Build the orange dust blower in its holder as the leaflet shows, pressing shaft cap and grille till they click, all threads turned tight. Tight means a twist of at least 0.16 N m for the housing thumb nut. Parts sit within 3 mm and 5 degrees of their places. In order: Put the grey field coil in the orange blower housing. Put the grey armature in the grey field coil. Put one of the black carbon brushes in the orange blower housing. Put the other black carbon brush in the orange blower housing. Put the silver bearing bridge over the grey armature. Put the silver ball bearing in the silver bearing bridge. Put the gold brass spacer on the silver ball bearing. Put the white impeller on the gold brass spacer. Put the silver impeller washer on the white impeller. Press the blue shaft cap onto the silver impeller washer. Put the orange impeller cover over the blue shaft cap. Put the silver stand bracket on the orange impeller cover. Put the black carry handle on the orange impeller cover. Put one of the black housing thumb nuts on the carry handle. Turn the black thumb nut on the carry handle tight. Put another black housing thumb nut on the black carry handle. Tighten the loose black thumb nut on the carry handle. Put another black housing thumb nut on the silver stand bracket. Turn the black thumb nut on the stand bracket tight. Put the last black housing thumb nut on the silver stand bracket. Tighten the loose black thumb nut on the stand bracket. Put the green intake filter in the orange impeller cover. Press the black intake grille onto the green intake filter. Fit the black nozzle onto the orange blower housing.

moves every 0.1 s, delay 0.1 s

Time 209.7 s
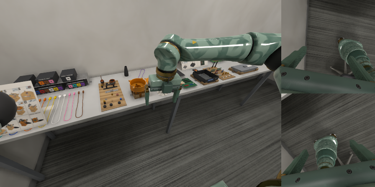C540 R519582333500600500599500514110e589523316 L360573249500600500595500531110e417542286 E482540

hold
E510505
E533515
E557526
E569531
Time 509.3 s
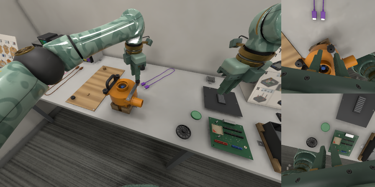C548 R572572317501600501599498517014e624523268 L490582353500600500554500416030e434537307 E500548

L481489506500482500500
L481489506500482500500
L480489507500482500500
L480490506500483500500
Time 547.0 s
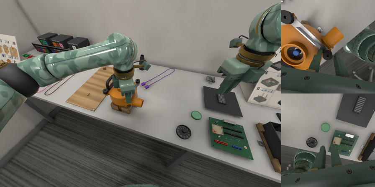C548 R572572317501600501599498517014e624523268 L484591324500600500537500407029e414544304 E500548

L501499500500444499500
L501498499500444499500
L500498499500446500500
L500499500500446500500e501483499
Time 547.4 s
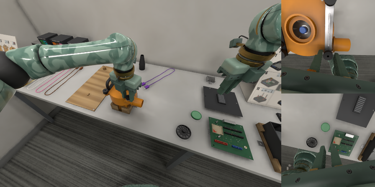C548 R572572317501600501599498517014e624523268 L484591323500600500594500465029e414535303 E500548

L501499500500445500500
L501499500500445500500
L500499499500448500500
L500499500500466499500
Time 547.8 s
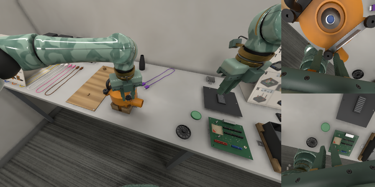C548 R572572318501600501599498517014e624523268 L484591324499600500590501544029e415527303 E500548

L500499500500491499484
L499500499500520500500
L499500499500543500500e497518502
L499500499500554500500
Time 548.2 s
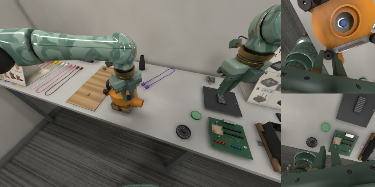C548 R572572318501600501599498517014e624523268 L484591324500600500590500543022e414530303 E500548

L499500499500556500500
L499500499500556500500
L499501499500555500500e500522501
L499501499500555500500
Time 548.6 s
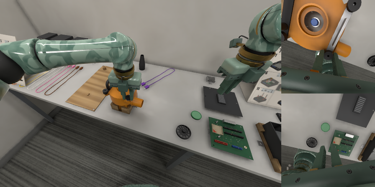C548 R572572317501600501599498517014e624523267 L484591324500600500593500462022e414538303 E500548

L500501499500555500500
L500501499500556500500
L500501499500552500500e502521499
L500501498500534500500
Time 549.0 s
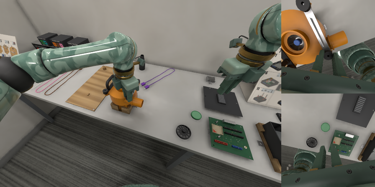C548 R572572317501600501599498517014e624523267 L484590324500600500536500407022e415546303 E500548

L500501498500510500510
L500501498500480500507
L500500499500457500500
L500499500500447500500e497483500
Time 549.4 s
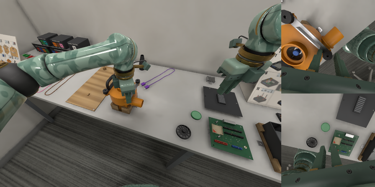C548 R572572317501600501599498517014e624523268 L484591324500600500538500407029e414544304 E500548

L500499500500444500500
L501499499501444500500
L501498499501445500500
L501498499500446499500e500484499
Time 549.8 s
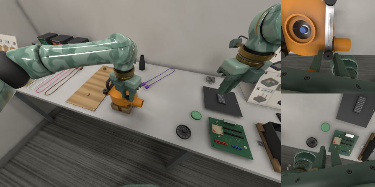C548 R572572317501600501599498517014e624523268 L484591323499600501594501465029e414535303 E500548

L500499500500445499500
L500499500500444500500
L500499500500449500500
L500499500500467500500
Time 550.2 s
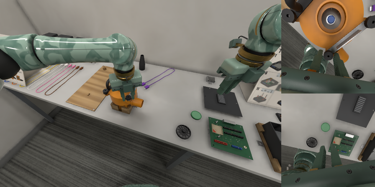C548 R572572318501600501599498517014e624523268 L484591324499600500590500544029e415527303 E500548

L500499500500490499484
L500500499500520500500
L499500499500543500500e497518502
L499500499500554500500
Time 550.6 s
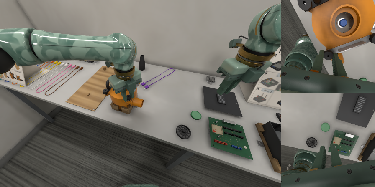C548 R572572318501600501599498517014e624523268 L484591324500600500590500543023e415530303 E500548

L499501499500557500500
L499501499500556500500
L499501499500556500500e500522501
L499501499500556500500
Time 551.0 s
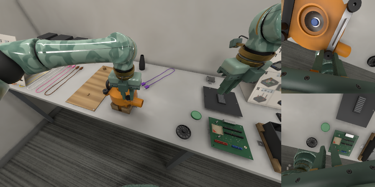C548 R572572317501600501599498517014e624523268 L484591324500600500593500463023e414538303 E500548

L499501499500556500500
L500501499500555500500e502522500
L500501498500552500500
L500501498500534500500
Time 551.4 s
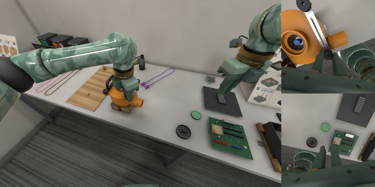C548 R572572317501600501599498517014e624523267 L484590324500600500537500407023e415546303 E500548

hold
L500501498500503500500
hold
hold
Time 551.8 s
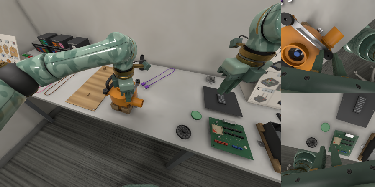C548 R572572317501600501599498517014e624523267 L484590324500600500518500402023e415547303 E500548

L500499499
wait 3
L500500498500477500510
L500501498500454500506
L500501498500446500500e498483500
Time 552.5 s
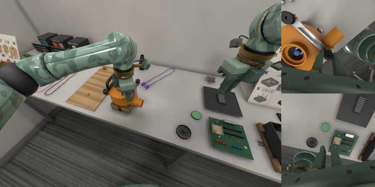C548 R572572317501600501599498517014e624523267 L484591324500600500540500408033e414543303 E500548

L500499499500446500500
L500499500500445500500
L500499500500445500500
L501499500500445500500e500483499
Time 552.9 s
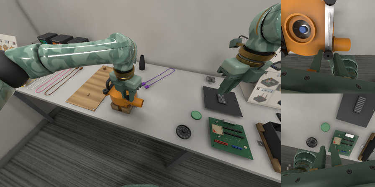C548 R572572317501600501599498517014e624523268 L484591323500600500594500465029e414535303 E500548

L501498500500446500500
L500499500500445499500
L500499500500449499500
L500499499500467500500
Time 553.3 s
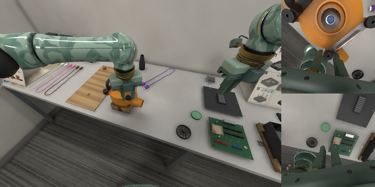C548 R572572317501600501599498517014e624523268 L484591323500600500590500544029e415527303 E500548

L500499499500491500485
L500500499500520500500
L499500500500543500500e497518502
L499500499500553500500
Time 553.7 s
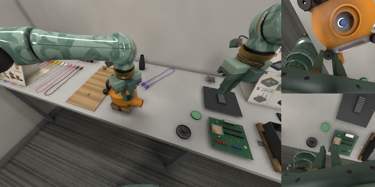C548 R572572317501600501599498517014e624523267 L484591323500600500590500543022e415529303 E500548

L499500499500556500500
L499500499500556500500
L499500499500555500500e499522501
L500500499500555500500
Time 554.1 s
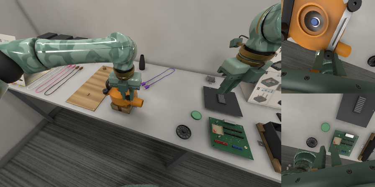C548 R572572317501600501599498517014e624523267 L484591323500600500593500463022e414537303 E500548

L500500499500556500500
L500500499500555500500
L500501499500552500500e502521499
L500501499500533500500
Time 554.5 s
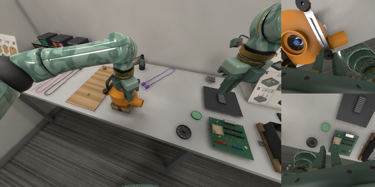C548 R572571317501600501599498517014e624523267 L484590324500600501536501407022e414545303 E500548

L500501498499510500510
L500500498500481500507
L500500499500457500500
L501499500500446500500e498482500
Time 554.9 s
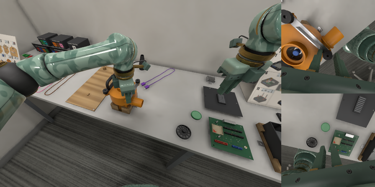C548 R572572317501600501599498517014e624523267 L484591324500600501538501407029e414543303 E500548

L501499499500445500500
L500499499500445500500
L500499500500445500500
L500498500500444499500e500483499
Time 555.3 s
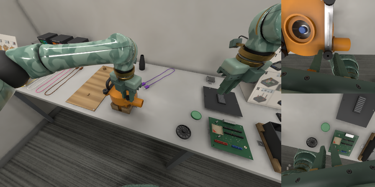C548 R572572317501600501599498517014e624523268 L484591323499600500593500465029e414535303 E500548

L501498500500445499500
L500499500500445500500
L500499500500448500500
L501499500500467500500
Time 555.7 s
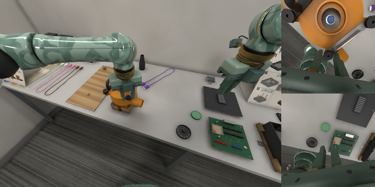C548 R572572317501600501599498517014e624523268 L484591324500600500590500544029e415527303 E500548

L500499499500491500485
L499500499500520500500
L499500499500543500500e496519502
L499500499500553500500
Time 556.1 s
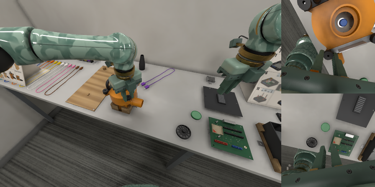C548 R572572317501600501599498517014e624523268 L484591323500600500590500543023e415529303 E500548

L499500499500556500500
L499500499500556500500
L499500499500554500500
L500500499500541500500
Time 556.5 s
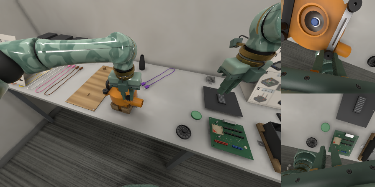C548 R572572317501600501599498517014e624523267 L484590323500600500593500464022e414536303 E500548

L500499499500494500500
hold
hold
hold
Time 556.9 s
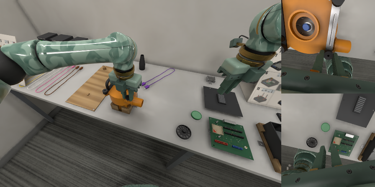C548 R572572317501600501599498517014e624523267 L484591323500600500591500459022e414535303 E500548

hold
L500499499500502500500
L500499499500505500500
L500499499500508500500
L500500500500509500500
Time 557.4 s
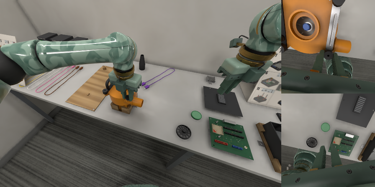C548 R572572317501600501599498517014e624523267 L484590323500600500590500456021e414536303 E500548

hold
L500500500500503500500
hold
hold
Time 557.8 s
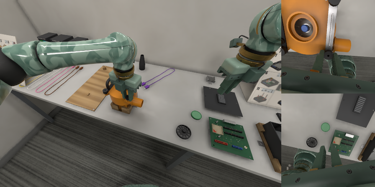C548 R572572317501600501599498517014e624523268 L484591324500600500587500451021e414536303 E500548

R499504503500495500515 L500499499500500500500
R498509507499490500540 L500499499500498500510
R497514510499486501500 L500499499500498500509
R496518510499484501516 L500497499
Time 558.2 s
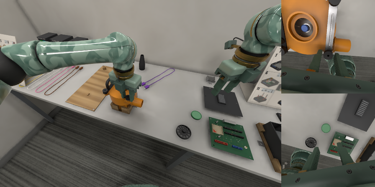C548 R571575320501600500596499530054e623525270 L484590323500600500588500452030e414536303 E500548

R497529510500487501500 L499488499
R497539509500492500500 L494479499
R499548505 L479479498e481491493
R500552501501499500500 L463484497
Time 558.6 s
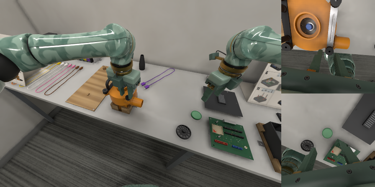C548 R570591324501600499591500542063e621532274 L480584323499600500588501452030e410532302 E500548

R500554499 L453487496
R500550498 L451488495500501500500
R500540498 L451490494
R500528499 L451490495
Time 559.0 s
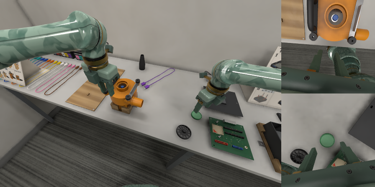C548 R570612324500600500591500543063e621542275 L460579321500600501587500452030e393530293 E500548

R500515499 L450489495
L451490495499501500500
L451490494
L450490495
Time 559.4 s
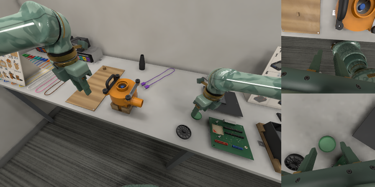C548 R570616324500600500591499542063e621544275 L438574319500600500587500451030e378530280 E500548

L450490495
L450490495
L451490495
L451490495500501500500
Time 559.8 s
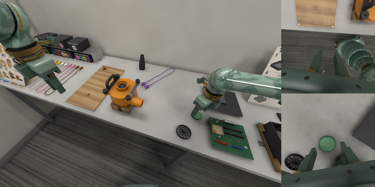C548 R570616324500600500591500542063e621544275 L417570317500600500587500451030e369531266 E500548

L452492495
L456495496
L471504497500500501500
L485512498
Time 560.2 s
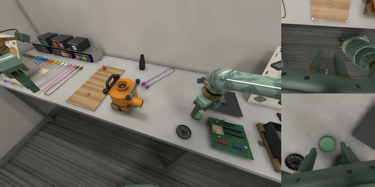C548 R570616324500600500591499542063e621544275 L400569316500600500587500450030e364533256 E500548

L495510499
L499503500
hold
hold
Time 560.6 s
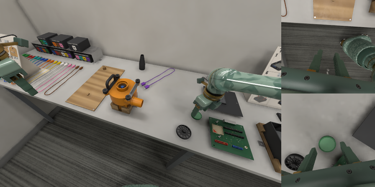C548 R570616324500600500591499542063e621544275 L399571316500600500587500450030e363534255 E500548

R499506499
R498512498
R499513498499500500500
R500510499
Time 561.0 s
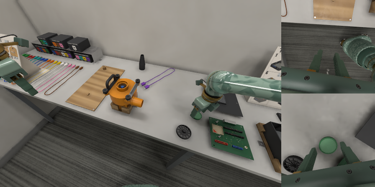C548 R570620323500600500591500542063e620546276 L399571316500600500587500450030e363534255 E500548

R500507499
hold
hold
R501499500501500500485
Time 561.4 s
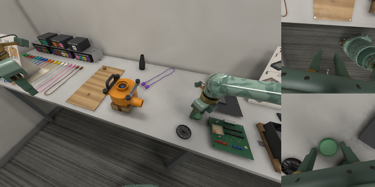C548 R570622323500600499591500542063e620546276 L399571316500600500587500450030e363534255 E500548

hold
hold
hold
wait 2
R500486500
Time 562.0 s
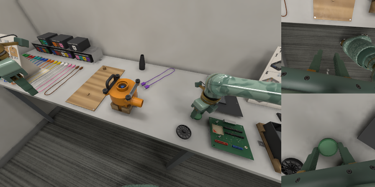C548 R570622323500600500591500542051e620546276 L399571316500600500587500450030e363534255 E500548

R497473500
R485467503500499500500e494482509
R471467506499497500500
R460472509499497500500
